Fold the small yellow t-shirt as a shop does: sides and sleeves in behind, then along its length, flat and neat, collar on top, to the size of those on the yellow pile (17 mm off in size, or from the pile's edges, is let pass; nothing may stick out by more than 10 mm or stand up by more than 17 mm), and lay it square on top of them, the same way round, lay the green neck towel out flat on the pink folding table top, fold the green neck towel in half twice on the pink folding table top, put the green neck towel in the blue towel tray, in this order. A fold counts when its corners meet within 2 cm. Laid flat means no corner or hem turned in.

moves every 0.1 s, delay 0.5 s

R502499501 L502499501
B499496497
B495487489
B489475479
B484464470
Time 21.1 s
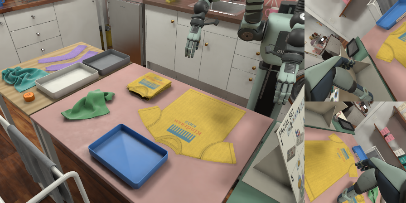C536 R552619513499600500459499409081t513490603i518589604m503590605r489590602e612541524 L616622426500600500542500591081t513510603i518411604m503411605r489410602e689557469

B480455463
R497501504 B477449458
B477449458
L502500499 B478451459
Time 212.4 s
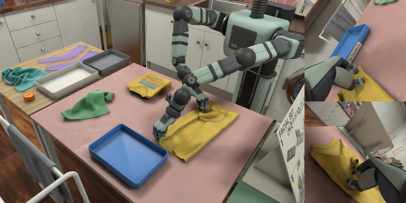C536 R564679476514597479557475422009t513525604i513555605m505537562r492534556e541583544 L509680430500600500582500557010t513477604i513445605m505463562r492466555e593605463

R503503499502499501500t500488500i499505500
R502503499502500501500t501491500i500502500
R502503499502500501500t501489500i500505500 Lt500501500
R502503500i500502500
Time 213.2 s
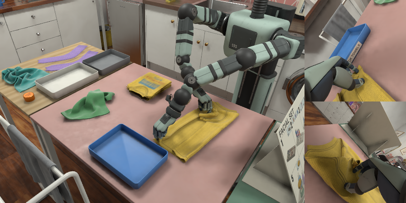C536 R566679473509599486559483421023t513514604i513562605m505537562r492534556e544581540 L509680430500600500582500557010t513477604i513444606m505463562r492466555e593605463

R502503499501499501500t501490499i500505500
R502503499i500504500 Lt500496499i501503499
R502502500t500489499i500507500 Lt501490498i502510498m500500498r500500498
R502502500501500500500t500492500i500504500 L501500501t501483495i502516496m500500497
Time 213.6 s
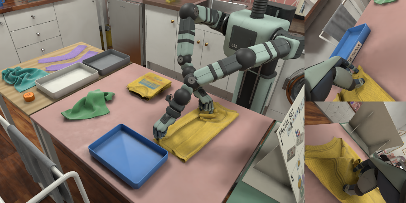C536 R566679472508599489560486421030t513509604i513566605m505537562r492534556e546580539 L509680430500600500582500557011t513477604i513444606m505463562r492466555e593605463

R502503500t500491499i500506500 Lt501483494i502516495r500500497
R502502499t500494500 Lt500489496i501509497m500500497
R503502499500499500500t500493499i500506500 Lt500496499i500503499m500500497r500500498
Rt500496500i500503500 Lt500499500i500501500r500500498
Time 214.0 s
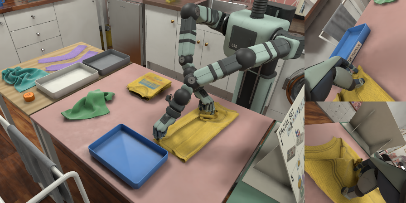C536 R567679471507599490561488421040t513502604i513571605m505537562r492534556e547580538 L509680430500600500582500557009t513476604i513445604m505463562r492466555e593605463

R502502500t500495499i500505500 Lt500500501i500499501m500500497r500500498
R502502500501500500500t500498500i500503500 Lt500501501i500498501r500500498
R502502499t501496498i500505499 Lt500502501i500498501r500499499
R502501499t501499500i500502500 Lm500500501r500499500
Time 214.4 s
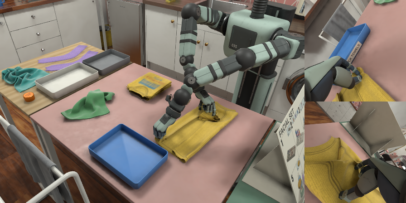C536 R568679470506599491561489421051t513493603i513577606m505537562r492534556e548580537 L509680430500600500582500557000t513467602i514454603m505463559r492466552e593605463

R502501499500499500500t501497499i500505499 Lt499502501i499498501m500500502r500499502
R502501500t501499500i500504499 Lt499502501m500500503r500500502
R502501500t501500500 Lm500500503r500500502
R502501501500500500500t500502500 Lr500501502
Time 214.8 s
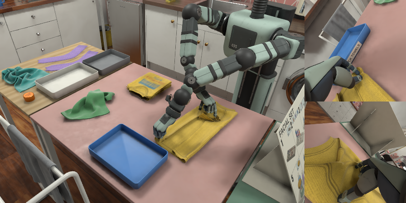C536 R569679470506600492561490422057t512490603i513583605m505537562r492534556e549580536 L509680430500600500582500557000t513468603i514452604m506463556r492466550e593605463

Rt500503501 Lm500500502
Rt500504501
Rt501505501 Lr500500501
Rt501506501 Lm500500501r500500501
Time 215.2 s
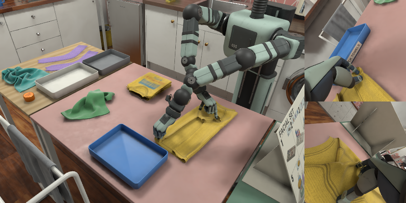C536 R569679469506600493562491422063t513487602i513588604m505537562r492534556e550581535 L509680430500600500582500557000t513469604i513450605m506463558r492465551e593605463

R501500501t501506501 Lt500502500i500499500r500500501
R501499501t501507502i500498501 L501500501m500500501r500500501
R501497501t502504501i500501500 L501499501t500507501i500495501m500500502r500500502
R501495501t503506502i500497501 L501498501t500504501i500498501
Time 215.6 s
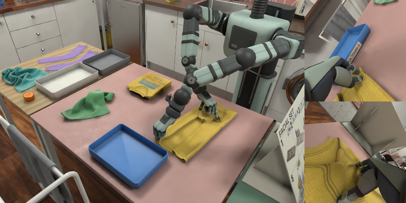C536 R569679469505600493562491422063t513487602i513589604m505537562r492534556e550580535 L509680430500600500582500557000t513469604i513450605m506463560r492466553e593605463

R501494501500501500500t503502500i500501500 L501497501t500508501i499494500r500500501
R501492501t501505501i500497501 L502496501t500504501i499498500
R500490502500502501500t498497500i500501500 L503492501t500507500i499495500
R499488504501503501500t497498501i500498501 L503489501t500501500i500499500
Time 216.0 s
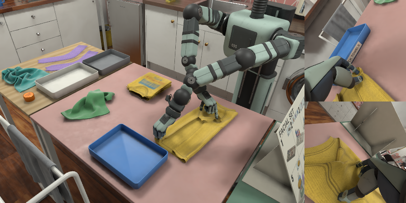C536 R569679469505600493562491422057t514493603i513588604m505537562r492534556e550580535 L509680430500600500582499557001t513470604i513450605m506463561r492466554e592605463

R499487505502503501500t497496500 L504487501t500503500i500497500
R498488505502503501500t498501500i500499500 L505486502t500499500i501500500
R497488505502505502500i500498500 L508486501t500503500i500496500
R496488506501506501500t499509502i500491502m500500499r500500499 L512485501t500499500i499500500
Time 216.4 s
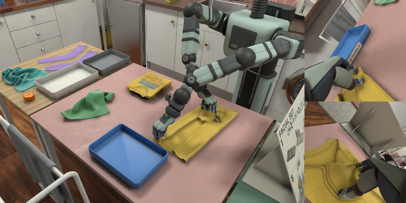C536 R569676469505600493561491421052t516497604i513587605m505537562r492534556e550578536 L509679430500600500582499557009t513476605i513445605m506463563r492466556e593604463

R495489507501507501500t500501500i500498500m500500501 L517484502500501500500t500503500i499497500
R494489508501508501500t500503500i500497500m500500501 L522484504500502500500t500500499i499500500
R494488508501509501500t500500499i500499499m500500501 L527484504500503500500t500504500i500496500
R493488509502510501500t500501499i500497500 L532484504500503500500t501500500i501500500e526478478
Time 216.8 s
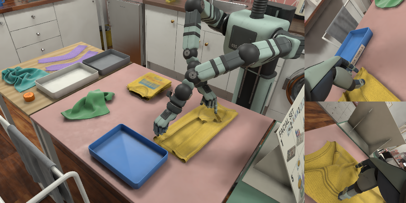C536 R568670471502600496556495417053t513495605i513584605m505537562r492534556e553571538 L511673430500600500582500557013t513479605i513443605m506463563r492466556e595597460

R493490509502511501500t500502499i500496500m500500499 L535485505500503500500t500503500i500497500
R493491509501512500500t500503500i500496500 L536486505500504500500t500501500i501500500
R493491508501512500500t500504500i500496500r500500501 L536488506500504500500t500503500i500497500
R494492507501511500500t500505500i500496500 L536490507500504500500i500498500
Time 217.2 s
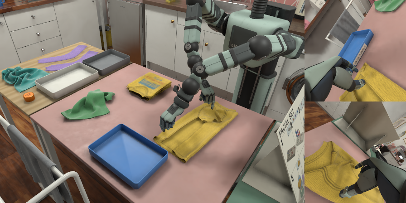C536 R565666474501600497547497412047t513499605i513580606m505537563r492534555e553566541 L518667431500600500583500556015t512480604i512441605m506463563r492466556e600589455

R495495506500510501500i500496500 L535493507500504499500
R497496504500510501500t500503500i500496500 L533496507500503499500
R497497503500510500500t500503500i500496500 L531498507500503500500
R498498503500509500500t500504500i500496500 L530499508500503500500
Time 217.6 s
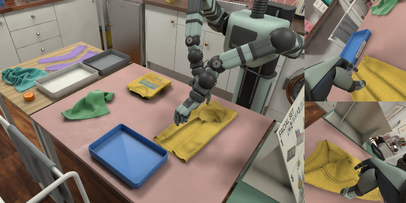C536 R562661478500600499529499404041t513502605i513575606m505537562r492534555e555559546 L535660433499600500586501551019t513482604i513439605m506463563r492466556e617576444

R497498502500508500500 L529499509500503500500
R498498502500508500500t500504500i500497500 L529499509500503499500e523500492
R498498502500508500500t500504500 L528499509500503499500
R498498502500508500500t500505500i500495500r500500499 L527499509500503500500
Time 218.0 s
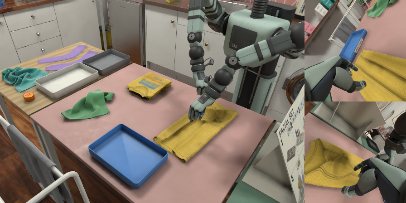C536 R560660479500600500514500401035t513506605i513570606m505537562r492534556e557556548 L550659436500600500589500546021t513484604i513437605m506463563r492466556e629571439

R498498501500508500500t501515498i501485497m500500498r500500498 L527499509500502500500
R498499501500507501500t500501500i500498500m500500501r500500499 L527499509500502500500
R498499500500506501500t499500500m500500501 L525499509500503500500
R498499500500506500500t499497501i499506501r500500501 L523500509500503499500
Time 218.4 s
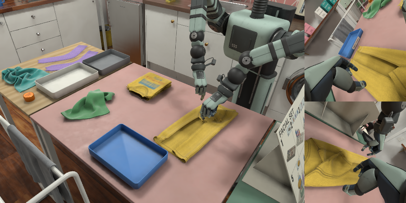C536 R559659480500600500503500400029t513510605i513567606m505537562r492534556e558555548 L561659439500600500591500542021t513484604i513437605m506463563r492466556e637570436

R498499500500506500500t500499500 L522500509500502499500
R498500501500506500500 L521499509500502500500
R499499500500505500500 L519499509500502500500
R499499500500504500500 L518499508
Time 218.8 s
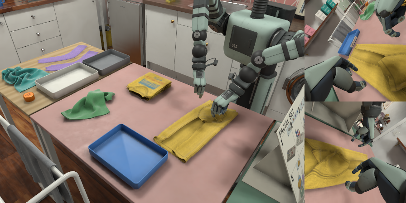C536 R558659480499600500491500400020t513516604i513561605m505536562r492534555e561554547 L574658443499600500592501538021t513484604i513437605m506463563r492466556e651570433

L512499505500501500500
R500500501500501500500 L505499503
hold
hold
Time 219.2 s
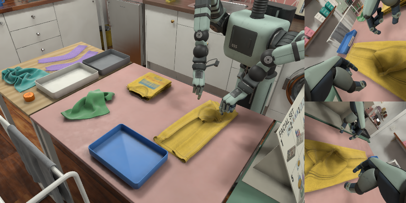C536 R557659479500600500482500402022t513516604i512563605m505537563r492534555e562554546 L583659447500600500594500535021t513484604i513437605m506463563r492466556e659571433

hold
hold
hold
Lt500504501i500495501m499500506r500501502
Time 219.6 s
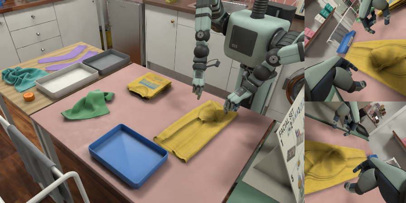C536 R557659479500600500480500402022t513516604i512563605m505537563r492534555e563554546 L586658448499600500594500534021t513484604i513437605m506463563r492466556e662572432

Lt500513501i502486501m498495521r500501515
Lt500521500i504479500m498474538r498487536
Lt500522498i505481499m497454536r497461544
Li503486497m497456521r497446531
Lt500508498i502494498m502472506r500460513
Lm502485500r501477501
Lr501489498
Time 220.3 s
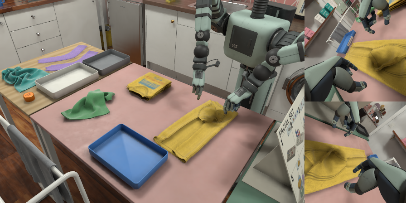C536 R557659479500600500480500402022t513516604i512563605m505537563r492534555e563554546 L586659448500600501594500534028t513488605i513432606m506463570r492468559e662572432

hold
Rt500496501i501505501m500500504r500499502
Rt500488501i502513501m499503520r500499515
Rt500479500i501521500m498529539r499512536
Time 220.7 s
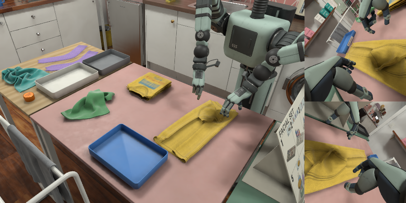C536 R557659479500600500480500402022t513516604i512563605m505537563r492534555e563554546 L586659448500600501594500534081t512509604i517414605m502418606r489421604e662572432

Rt500478498i504521498m498550537r498539545
Ri502513498m499548522r498551532
Ri503506498m500527505r499542512
Rm500512499
